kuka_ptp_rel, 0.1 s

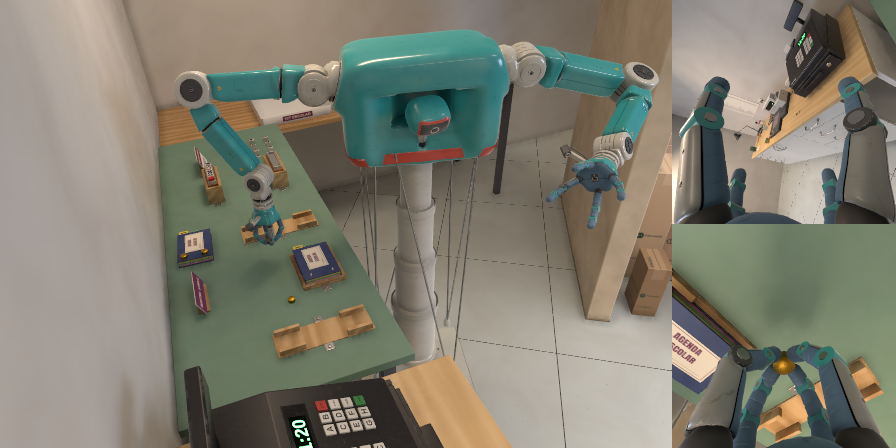R joints 7 99 -79 132 29 -37 -132, 105 -464 79, 1 -2 -100, -93 -37 0, 14, tips 0 -13 122, 13 0 122, 0 14 122, -14 0 122. L joints -6 77 -17 127 39 3 95, 428 292 355, 76 -64 -11, -63 -69 -36, 126, tips 0 73 123, 73 0 123, 0 -73 123, -73 0 123. Torso joints 649. Base. Camera 1312 -233 964, -82 -2 -57, 4 100 -8

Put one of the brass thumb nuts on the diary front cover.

R: PTP_REL {A1 3.80, A2 -2.73, A3 -0.01, A4 0.01, A5 3.75, A6 -3.98, A7 -6.86}
R: GRIP(0.0)
L: PTP_REL {A1 0.01, A2 0.06, A3 -0.05, A4 -0.08, A5 0.01, A6 0.12, A7 0.03}
